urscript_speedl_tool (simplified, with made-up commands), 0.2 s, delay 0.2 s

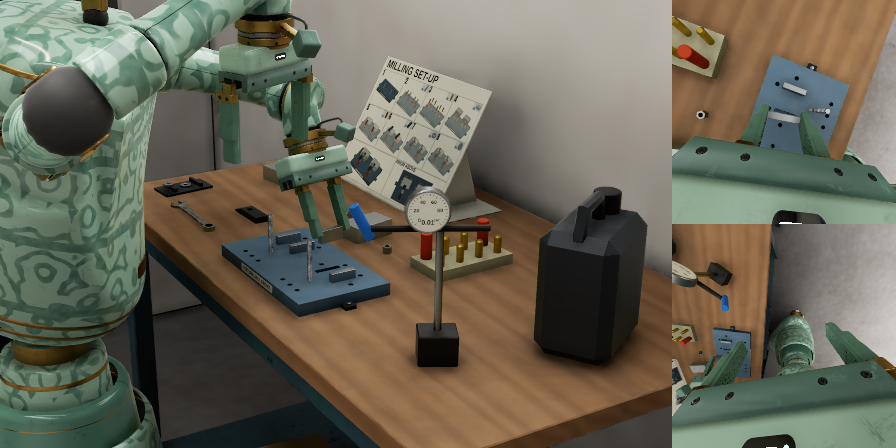R -85 383 1298, -1 100 0, -63 0 -77, 110. L -13 626 1646, 26 90 -35, -80 0 -61, 42. Base. Camera 716, 0 35 94, 100 1 0

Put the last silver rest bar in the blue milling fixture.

right: speedl(in_tool([0.000, 0.000, 0.000, 0.00, 0.00, 0.00]), a=5)
right: rq_move(0)
left: speedl(in_tool([-0.020, 0.009, 0.045, -0.09, 0.02, 0.12]), a=5)
left: rq_move(181)
set_base([0.000, 0.000, 0.00])
